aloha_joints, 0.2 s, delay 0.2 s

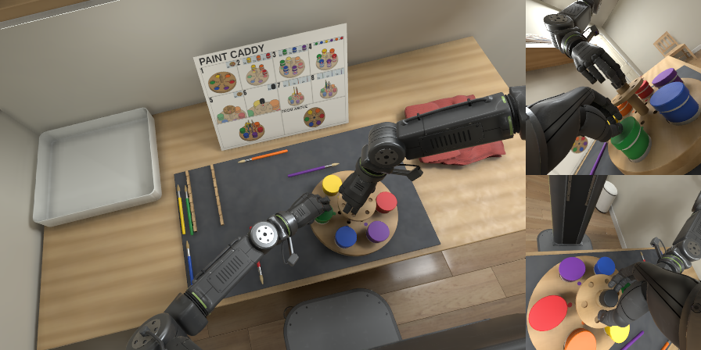R joints 91 28 -121 103 106 -49 -65, 407 -68 136, 17 -21 -96, -58 76 -27, 40, tips 13 13 104, 20 65 105, 6 65 105, -9 34 55, -18 33 50. L joints 26 43 -67 101 120 -13 -82, 416 17 85, 21 -53 -82, -31 76 -57, 3, tips 13 -33 103, 20 -48 105, 5 -48 105, -8 -34 55, -18 -33 50. Torso joints 787. Base. Camera 195 154 894, 40 0 -91, -22 -97 -9
[0.449, 0.758, -1.172, 1.758, 2.102, -0.223, -1.437, 0.04, 0.013, -0.033, 0.103, 0.020, -0.048, 0.105, 0.005, -0.048, 0.105, -0.008, -0.034, 0.055, -0.018, -0.033, 0.050, 1.596, 0.494, -2.109, 1.792, 1.852, -0.852, -1.132, 0.50, 0.013, 0.013, 0.104, 0.020, 0.065, 0.105, 0.006, 0.065, 0.105, -0.009, 0.034, 0.055, -0.018, 0.033, 0.050, 0.787, 0.000, 0.000, 0.000]

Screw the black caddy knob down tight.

[0.434, 0.742, -1.159, 1.735, 2.104, -0.234, -1.458, 0.34, 0.010, -0.009, 0.107, 0.020, -0.049, 0.105, 0.005, -0.049, 0.106, -0.008, -0.034, 0.055, -0.018, -0.033, 0.050, 1.552, 0.418, -2.053, 1.699, 1.917, -1.111, -1.739, 0.50, 0.013, 0.013, 0.104, 0.020, 0.065, 0.106, 0.006, 0.065, 0.105, -0.009, 0.034, 0.055, -0.017, 0.033, 0.050, 0.787, 0.000, 0.000, 0.000]
